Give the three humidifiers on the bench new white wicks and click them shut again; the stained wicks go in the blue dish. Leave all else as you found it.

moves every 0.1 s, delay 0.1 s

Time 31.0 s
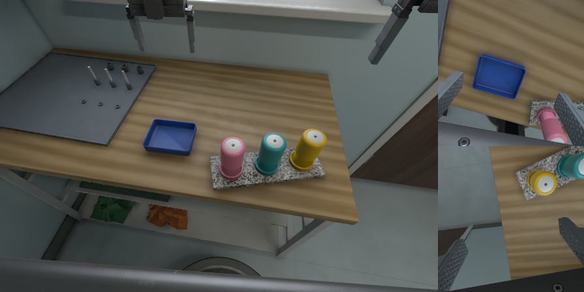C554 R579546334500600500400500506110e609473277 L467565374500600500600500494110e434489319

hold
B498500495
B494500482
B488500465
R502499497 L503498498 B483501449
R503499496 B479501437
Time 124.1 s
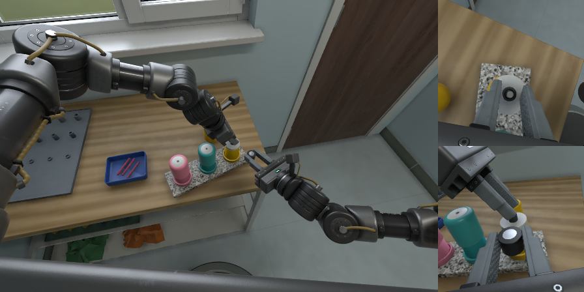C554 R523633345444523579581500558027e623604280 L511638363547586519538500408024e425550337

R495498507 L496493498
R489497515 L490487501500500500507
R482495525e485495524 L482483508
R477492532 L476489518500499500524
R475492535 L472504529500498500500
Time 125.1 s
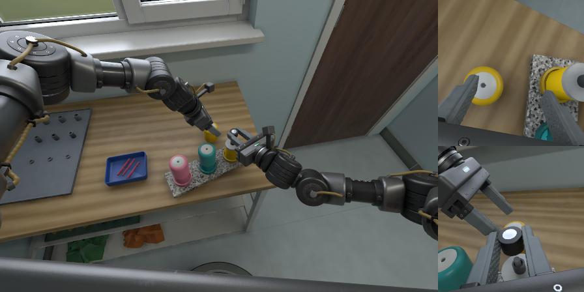C554 R509629363444523579581500558027e610601295 L492643381547586521542499409076e415551335

L487512516
R500500500 L494506508
L498503503
hold
hold
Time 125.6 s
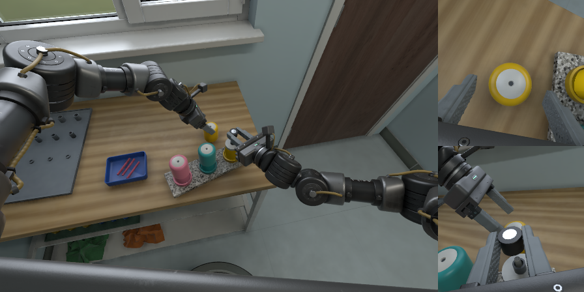C554 R509629364444523579581500558027e610601295 L488648388546586522543500410080e416556335

hold
R500505500 L501503500
R501511499 L503508501
R501515499 L505516502
R501514500 L506522503
R500514500 L507525503
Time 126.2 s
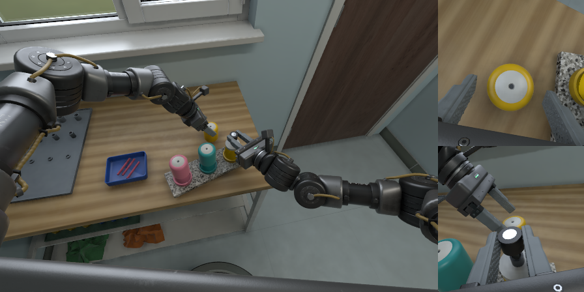C554 R509634363443523579581500558027e610603294 L489652388546586522543500410080e418558335

R499513500 L507524503
R499510500 L505518502
R499506500 L504512502
L502506501
R500501500
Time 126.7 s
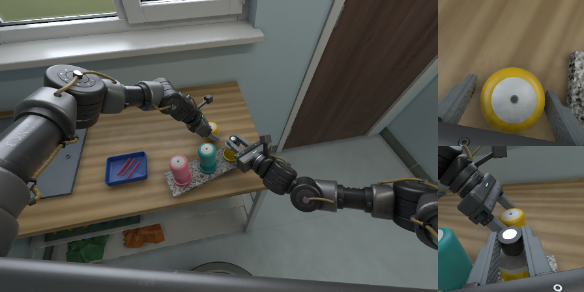C554 R509639363443523579581500558027e608605293 L492662390546586522543500410080e425567334

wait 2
R500500499
R500500499500500500523 L500500500500499500460
L500500500500499500460
L500500499500500500460
L500500500500500500460
L500499500500500500460
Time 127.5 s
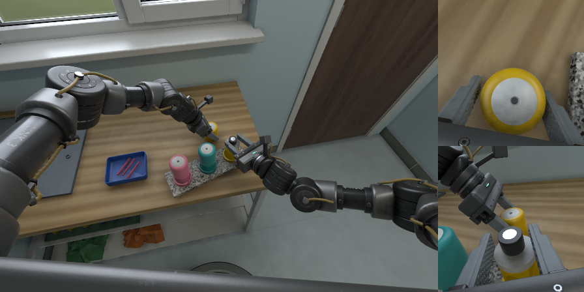C554 R509639363443523579581500558049e608606293 L492662389546586522544500410061e425568334

L500499500500500500490
R502499498 L500496500500500500490
R505498494 L500491500500500500490
R510498486500500500504 L501480498
R517498476 L504467495e490474504
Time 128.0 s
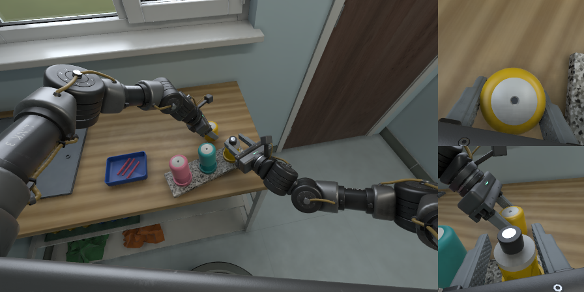C554 R510639362444523579581500558050e609605292 L492660389546586522544500410058e424566334

R522501469500500500514 L508458489500501500500e488468504
R523505467501499501500 L513453483500502500500e489466503
R518508472501499501504 L516453478500502500500e493465503
R512506481501500501500 L518452477500502500500
R506504490 L520458473499502500500
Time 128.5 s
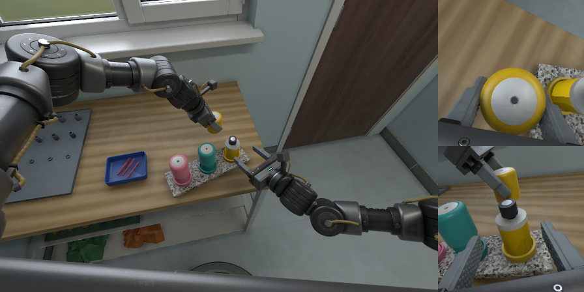C554 R520640349443523579581500559070e619606282 L497640383547586522543500409058e419551336

L524468467499502500500
L527482464500502500500
R500500500 L528495464500502500500e515497502
L522505472e515503502
L511512485e508507501
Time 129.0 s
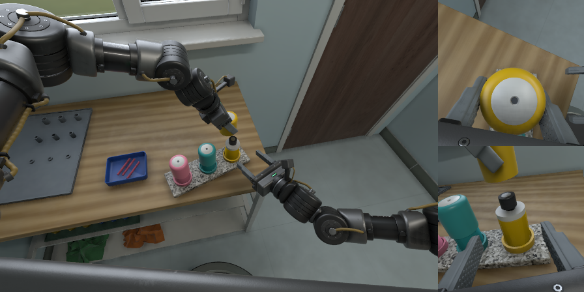C554 R522641346443522579581500558070e620607279 L509626367547586521540500408058e422542336

L503512495e503506500
L499506500500501499500e499504500
hold
hold
L501499500
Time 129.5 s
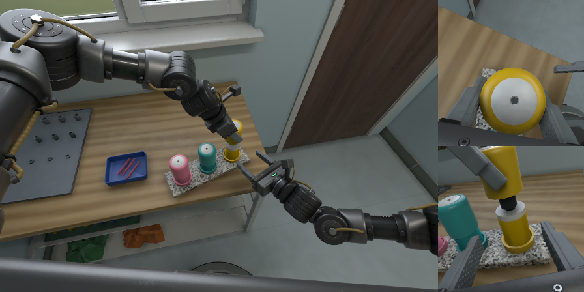C554 R522641346443522579581500558070e620607279 L512630363548586520538500408058e424544337

L501500500
L500505500
L500511500
L500516500
L500517500
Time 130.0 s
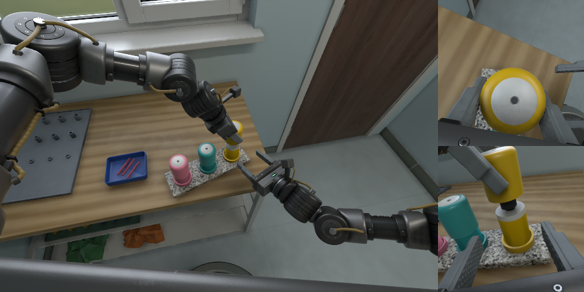C554 R522641346443522579581500558070e620607279 L512632363548586520538500408058e424546337

L499518500
R500500500 L499519500
L500520500
L500520500
L501517500e507510500
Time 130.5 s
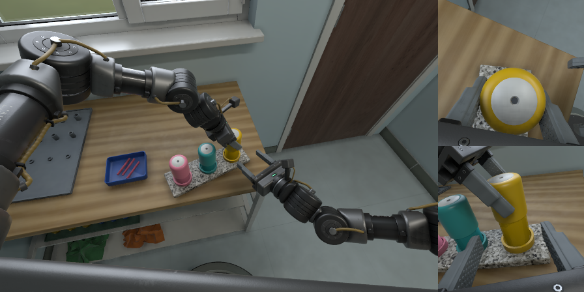C554 R522641346443522579581500558070e620607279 L512643363548586520538500408058e425555336

L502514502
L502513502
L503515503
L503516503
hold
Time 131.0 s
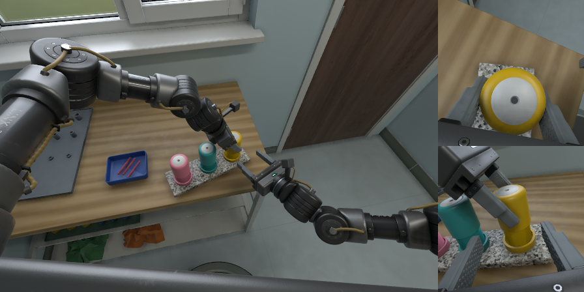C553 R522641347443522579581500558070e621607281 L513645365548585520538500408058e427556338

hold
hold
L502512502
L501509501
L501505500
L500502500
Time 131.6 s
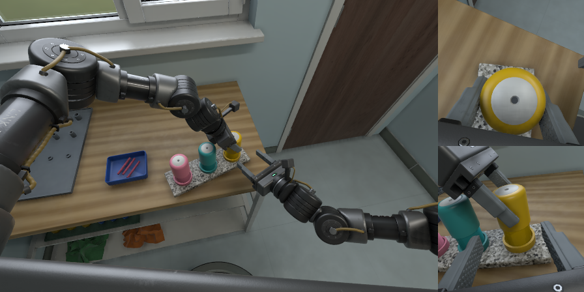C554 R522641346443522579581500558070e620607280 L513645364548585520538500408058e426555337

L500500499
L500499499
hold
hold
L501501500
L501503500499500501524
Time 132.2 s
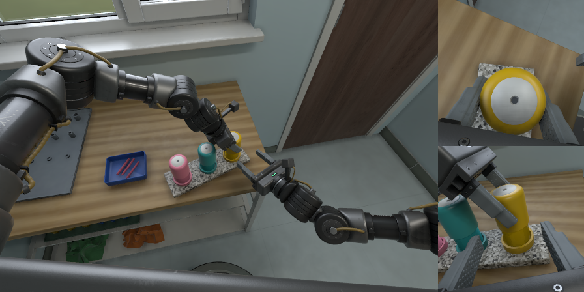C554 R522641346443522579581500558070e620607279 L512645363548585520538500408058e425555336

L501504500
hold
hold
L500500500500499500500
hold
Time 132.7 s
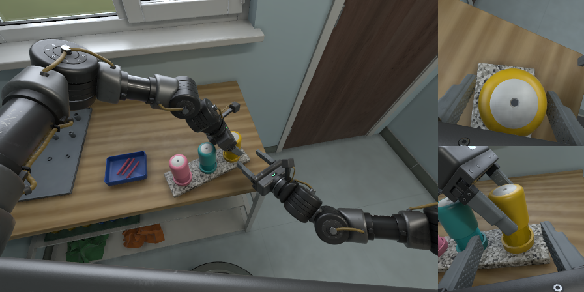C554 R522641346443522579581500558070e620607279 L513646363548586519538500408082e426556336

L499499499
L498494500
L497487500
L495475498
R500500499500500500540 L493463497500500500508e490469501
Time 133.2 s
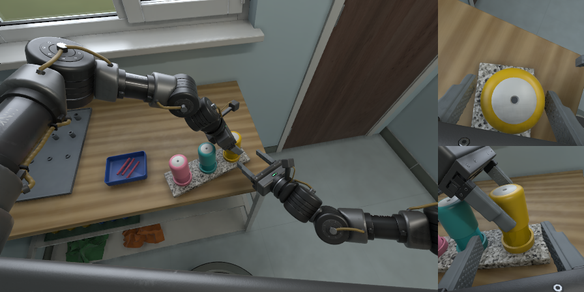C554 R522641346443522579581500558070e620607279 L512643363548586520539500408082e425554336

L489453495
L485451493500501500523
R500500500 L482455492
L480460492500500500506
L484472494
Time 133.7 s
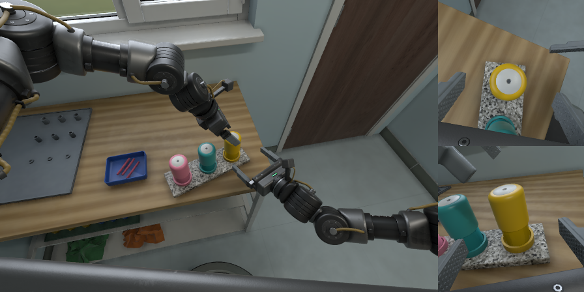C554 R522641346443522579581500558110e620607279 L506621360548585520539500408105e416538335

L491482496
L496493498
hold
hold
L500500500
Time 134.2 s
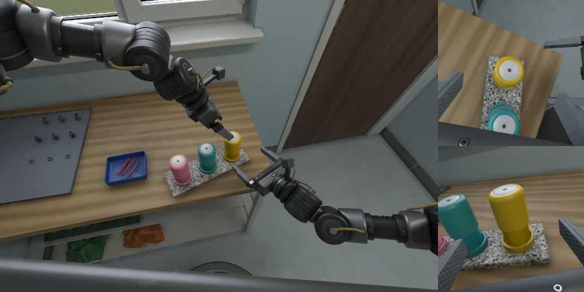C554 R522641346443522579581500558110e620607279 L501613358548586520539500408110e410532333

hold
hold
hold
hold
hold
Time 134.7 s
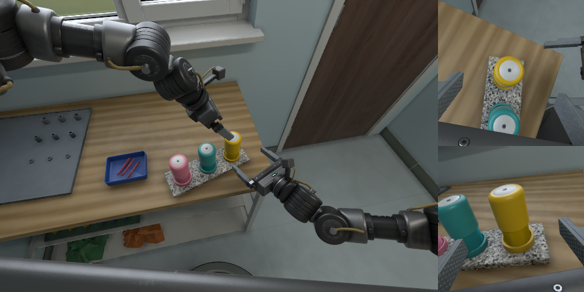C554 R522641346443522579581500558110e620607279 L501613358548586520539500408110e411532333

hold
hold
hold
hold
hold
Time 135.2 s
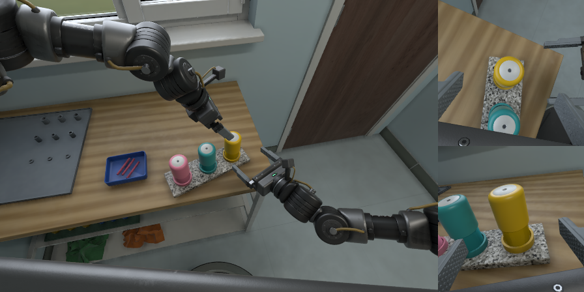C554 R522641346443522579581500558110e620607279 L501613358548586520539500408110e411532333

done
